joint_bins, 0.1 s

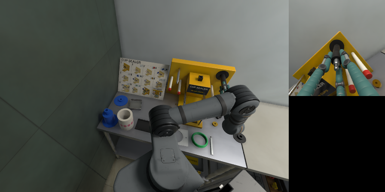R joints 27 87 64 101 79 102 -18, 256 -620 284, 70 -72 0, -72 -70 1, 29. Torso joints 829. Base. Head -31 48. Camera 7 130 860, 57 -34 -75, -51 -86 0

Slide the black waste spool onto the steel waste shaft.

128 128 128 128 128 128 128 88 128 128 128 128 128 128
